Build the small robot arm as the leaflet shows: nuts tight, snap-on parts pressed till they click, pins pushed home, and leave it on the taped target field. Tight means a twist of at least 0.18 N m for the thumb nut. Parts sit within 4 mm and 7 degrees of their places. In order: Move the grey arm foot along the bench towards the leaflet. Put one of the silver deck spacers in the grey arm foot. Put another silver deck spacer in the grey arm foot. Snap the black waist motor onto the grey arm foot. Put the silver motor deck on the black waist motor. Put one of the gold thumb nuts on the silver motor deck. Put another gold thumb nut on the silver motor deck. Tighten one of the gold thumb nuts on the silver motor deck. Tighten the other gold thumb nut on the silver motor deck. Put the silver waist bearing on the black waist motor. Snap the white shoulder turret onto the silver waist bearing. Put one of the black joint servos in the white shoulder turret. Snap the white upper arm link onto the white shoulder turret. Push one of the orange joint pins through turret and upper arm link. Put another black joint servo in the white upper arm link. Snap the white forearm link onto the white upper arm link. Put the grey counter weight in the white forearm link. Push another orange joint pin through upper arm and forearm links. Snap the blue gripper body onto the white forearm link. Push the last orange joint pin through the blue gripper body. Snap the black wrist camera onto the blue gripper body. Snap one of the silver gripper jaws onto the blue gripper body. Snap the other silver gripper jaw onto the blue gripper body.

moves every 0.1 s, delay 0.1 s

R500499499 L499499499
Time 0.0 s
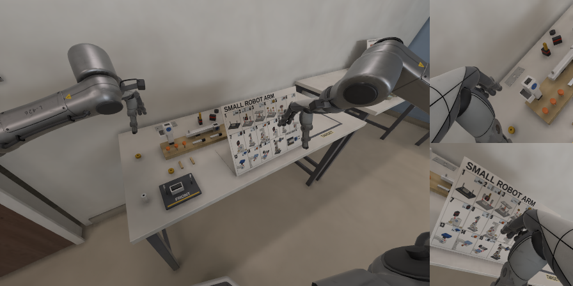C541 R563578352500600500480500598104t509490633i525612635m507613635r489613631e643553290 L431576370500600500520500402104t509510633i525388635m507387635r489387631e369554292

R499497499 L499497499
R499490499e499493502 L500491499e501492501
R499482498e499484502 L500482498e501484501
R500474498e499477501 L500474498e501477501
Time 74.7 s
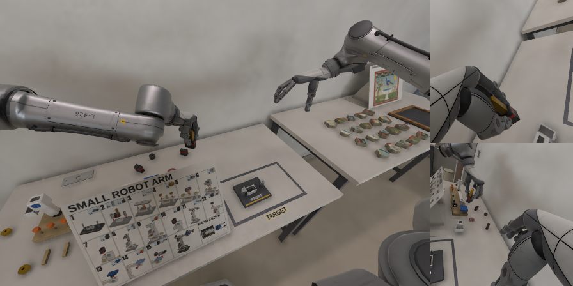C541 R575571390477596485406483531104t509490633i525612635m506613635r489613631e630537308 L479594363503600502468502405014t516464634i525434635m506434635r489453560e388526304

L556502488500483499500t501468486e562501529
L555507487500483500500t501468486e566505526
L553514485500483500500t501468486e567510522
L551520484500484500500t501468486e566513517
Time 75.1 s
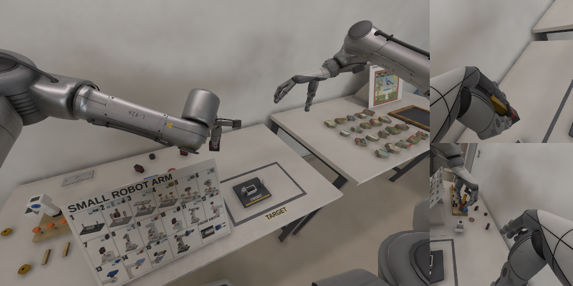C541 R575571390477596485406483531104t509490633i525612635m506613635r489613631e630537308 L502595359503600502493502400014t516464634i525434635m506434635r489453560e412526316

L547528483500484500500t501468486e564519513
L543532482501485500500t501468486e561525509
L541536482501485500500t501468486e559530505
L539538482500485499500t501468486e559530500
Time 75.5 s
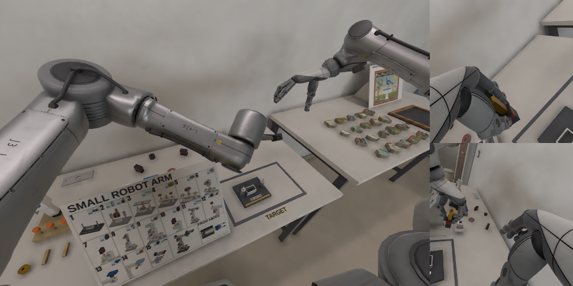C541 R575571390477596486406483531104t509490633i525612635m506613635r489613631e630537308 L522606353502600502516502401014t516464634i525434635m506434635r489453560e438533322

L535540484500486499500t501468486
L528540487501488500500t501468486
L518538491501490500500t501468486
L509534494501493499500t500468486
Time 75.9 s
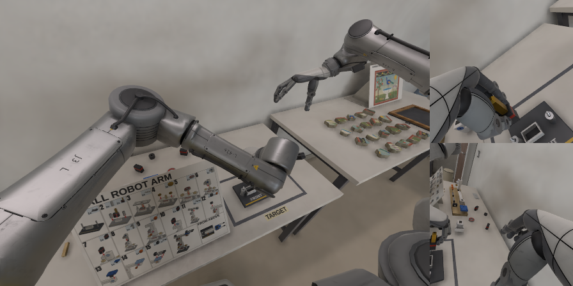C541 R574570390477596486406483531104t509490633i525612635m506613635r489613631e629537308 L537622347502600503535502406014t516464634i525434635m506434635r489453560e459545321

L503527497500496499500t500468486
L500520498t500468486
L499510499t500468486
Lt500468486
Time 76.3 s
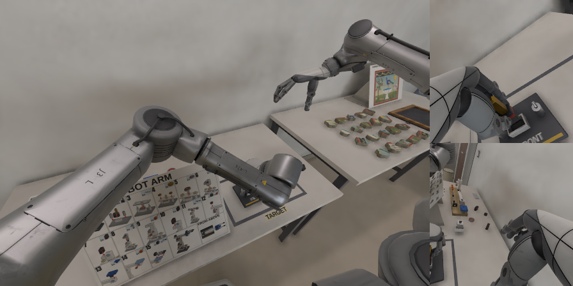C541 R574570390477596486406483531104t509490633i525612635m506613635r489613631e629537308 L540634346502600503542502409014t516464634i525434635m506434635r489453560e465554320

Lt500468486
Lt500468486
Lt500468486
Lt500468486
L498498500t500468486
Lt500468486e501498500
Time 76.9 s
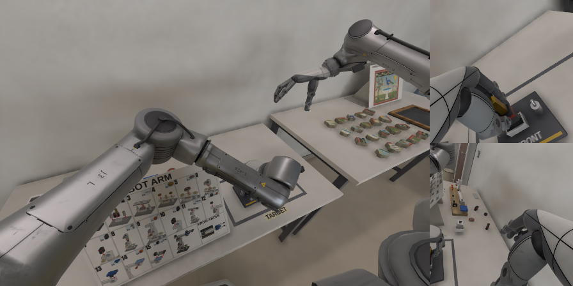C541 R574570390477596486406483531104t509490633i525612635m506613635r489613631e629537308 L540635346502600503542502409014t516464634i525434635m506434635r489453560e465555320

Lt500468486
Lt499468486
Lt499468486
Lt499468486
L499501499501500501500t499468486
L499505499502501501500t499468486e502510498
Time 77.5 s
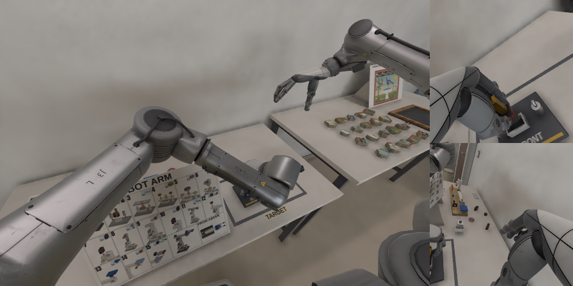C541 R574570390477596486406483531104t509490633i525612635m506613635r489613631e629537308 L539635346502600503541502409014t516464634i525434635m506434635r489453560e465554320

L499508498502502501500t499468486e501516498
L498509498t499468486e498516499
L498509498t499468486e500515499
L499506500500500500500t499468486
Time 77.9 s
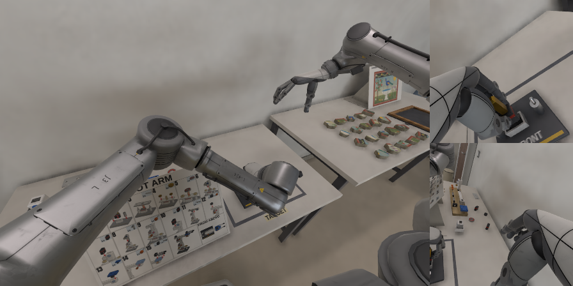C541 R574572390477596485406483531104t509490633i525612635m506613635r489613631e630538308 L539639346501600505540504408014t516464634i525434635m506434635r489453560e465560319

L500505499t499468486
L499505498t499468486
L499503499t499468486
Lt498469486
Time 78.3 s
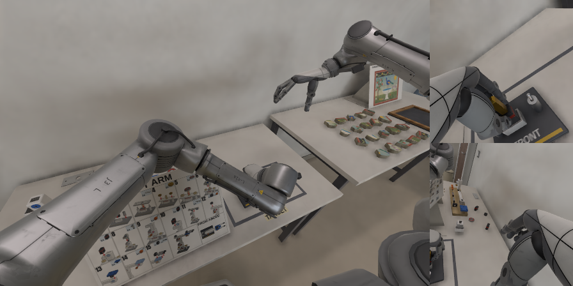C541 R574571390477596486406483531104t509490633i525612635m506613635r489613631e629537308 L539642346500600505540504408014t516464634i525434635m506434635r489453560e465562319

Lt498469486
Lt498468486
Lt498468486
L500501499t498468486
L499505499t498468486
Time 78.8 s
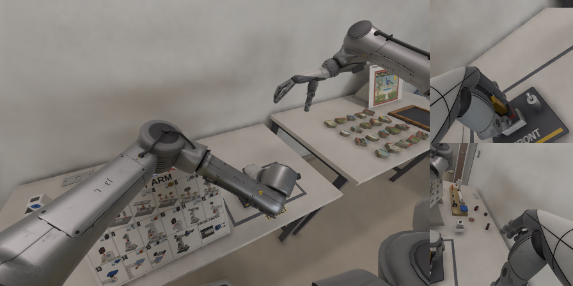C541 R574571390477596486406483531104t509490633i525612635m506613635r489613631e629537308 L539642346501600505540504408014t516464634i525434635m506434635r489453560e465563319

L499507498t498468486
L499507498t498468486e501512498
L499506499t498469486e500514498
L499506499t498469486e499517497
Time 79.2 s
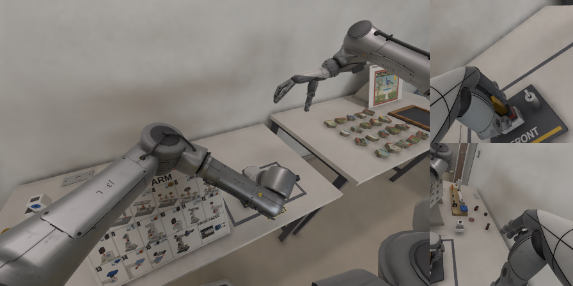C541 R574571390477596486406483531104t509490633i525612635m506613635r489613631e629537308 L539645346501600505540504408014t516464634i525434635m506434635r489453560e465565318

L499506499t498469486e500514497
L499506498t498468486
L499507498t498468486
L499507499t497469486
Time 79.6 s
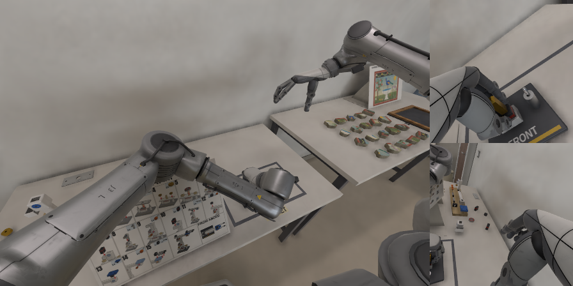C541 R574571390477596486406483531104t509490633i525612635m506613635r489613631e630537309 L539647346501600505540505408014t516464634i525434635m506434634r489453560e464570318

L499505499t497469487m499514494
L499502499t504467485m499515493
L499499499t504467486i497516494
L499496499t504467485
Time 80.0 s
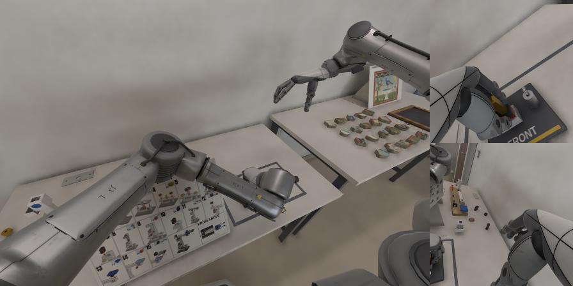C541 R574571390477596486406483531104t509490633i525612635m506613635r489613631e630538309 L539647346501600505540504408014t516464634i525434635m506434634r489453560e464570318

L499495498t504467485
L499495498t504467485
Lt504467485
Lt504467486
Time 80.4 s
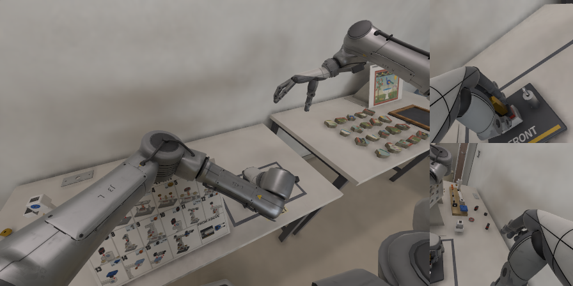C541 R574571390477596485406483531104t509490633i525612635m506613635r489613631e629537308 L539646346501600505540504408014t516464634i524434635m506434635r489453560e464570317

Lt504467486
Lt503467486e504491501
Lt503467485i498517493e508479502
Lt503467485e513472501
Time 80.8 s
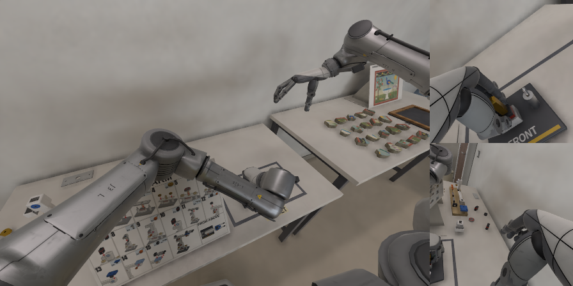C541 R574571390477596486406483531104t509490633i525612635m506613635r489613631e630537308 L539646346501600505540504408014t516464634i524434635m506434635r489453560e464568318

Lt503467485e514471500
Lt503467485
L499495499t503467485
Lt503467485
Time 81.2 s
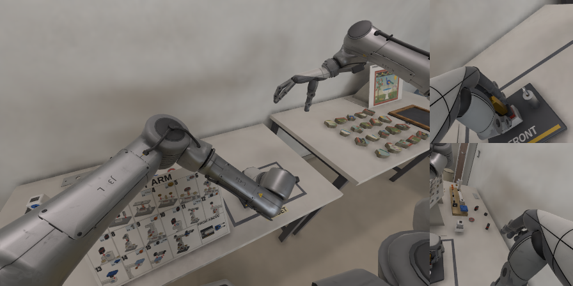C541 R574571390477596485406483531104t509490633i525612635m506613635r489613631e629537308 L539646346500600505540504408014t516464634i525434635m506434635r489453560e468558318

Lt503467485
Lt503467485
Lt502470487i498515494m500514493
Lt501486496i499507498m500506498
Lt500501500i500499500m499500500
L499496499m500499500
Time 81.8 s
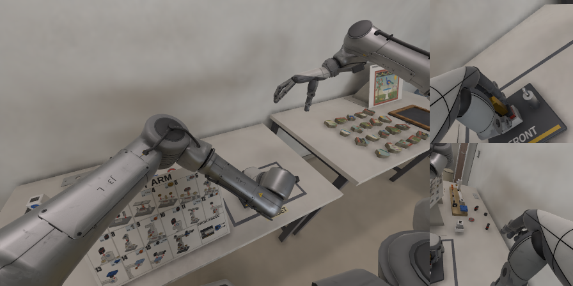C541 R574571390477596486406483531104t509490633i525612635m506613635r489613631e629537308 L539646346501600505540504408015t516465634i525434635m506434635r489453560e468559318

Li500499500
Lt500500499i500499500m500499500
Lt500501500i500498500m500498500
Lt499505500i500495500m500494500r500501502
Lt499506500r500502505
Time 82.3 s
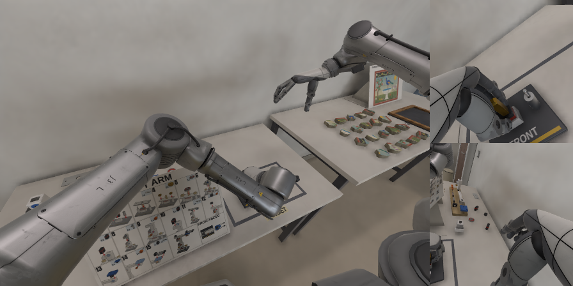C541 R574571390477596486406483531104t509490633i525612635m506613635r489613631e629537308 L539645346501600505540504408020t516467634i525431635m505432635r489453560e468558318

Lt499504500i501497500m501497500r500501506
Lt500501500r500501506
L499492498r500501505
L499483499r500502504e494501502
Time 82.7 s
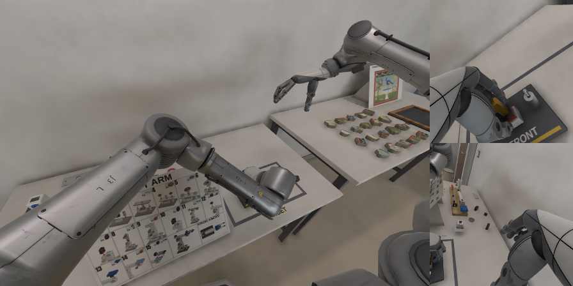C541 R574571390477596486406483531104t509490633i525612635m506613635r489613631e629537308 L539645346501600505540504408029t515472634i525427636m506427635r489455566e468558318

L499476499r500501503e492500502
L499475499r500501502e495495502
L499481499
hold
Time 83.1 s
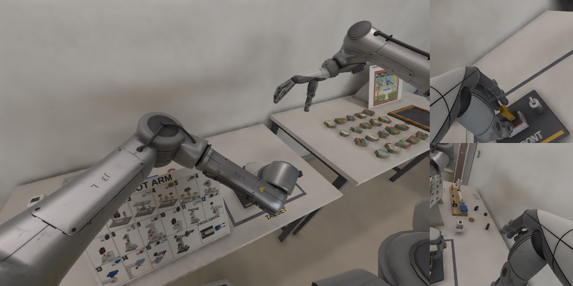C541 R574571390477596486406482531104t509490633i525612635m506613635r489613631e630537308 L539638346501600505540504408029t515472634i526427636m507427635r489456571e465557319

L500497499
hold
hold
Lt500502501i500497501m500501499
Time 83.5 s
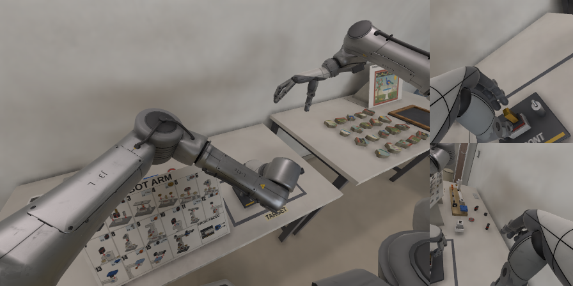C541 R574571390477596486406483531104t509490633i525612635m506613635r489613631e629537308 L539635346501600505540504408029t515472634i526427636m507427635r489457571e465555320

Lt498511502i498486502m499512491
Lt496525502i495472502m499525470
Lt495532499i495467499m500523456
Lt496527497i494476496m501510462
Li495489497m501502476
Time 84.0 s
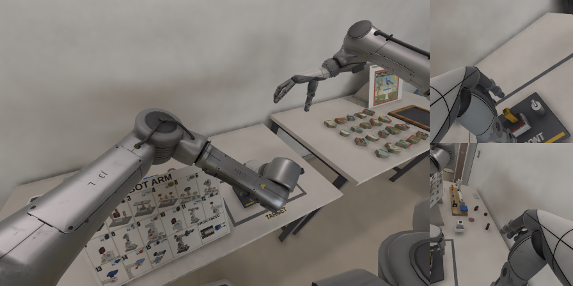C541 R574571390477596486406483531104t509490633i525612635m506613635r489613631e629537308 L539635346501600505540504408054t511495636i522399638m506451605r489457571e465555320

Li496495498
Lm500501495
hold
L497497500t501496501i500506501
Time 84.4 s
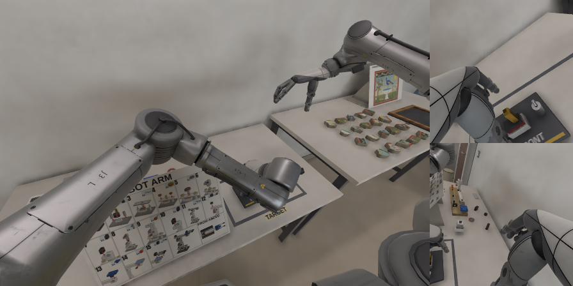C541 R574571390477596486406483531104t509490633i525612635m506613635r489613631e629537308 L539635346501600505540504408073t509510633i516388634m506453581r489457571e465555320

L490491506t501492501i500509501
L480483513t502489501i500511501
L470476520t502489500i500510500
L464473523t502490500i500510498
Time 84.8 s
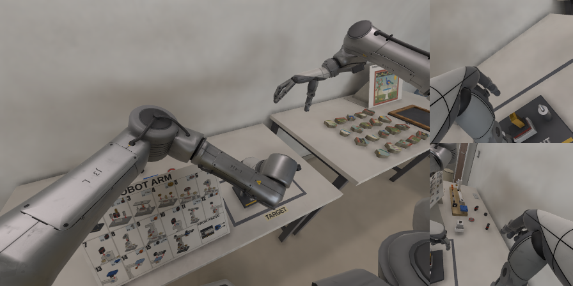C541 R574571390477596486406482531104t509490633i525612635m506613635r489613631e629537308 L535632349501600505540504408061t510502634i516397635m506453580r489457571e460553321

L458471525t502491496i500511494e461478505
L455471524t502490493i500510491e459475503
L453471523499500500500t503490490i500504495
L451473521t501496495i500504495
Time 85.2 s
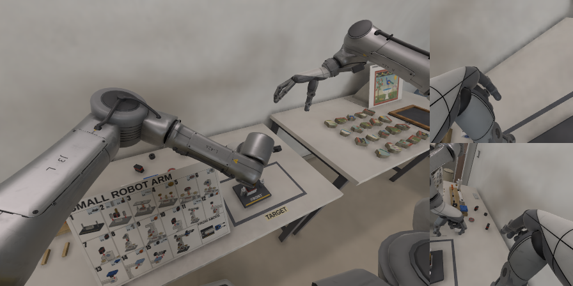C541 R574571390477596486406482531104t509490633i525612635m506613635r489613631e630537308 L519621359501600505540504408040t512489631i516412630m506453580r489457571e444544323

L448476519t501497496i500503497
L446478517t499499502i500504499m500500499e455483493
L445479515t500488499i501511498m500500497r500499497e455483490
L445481513t500500499i500500499m501500500r500499500e457486488
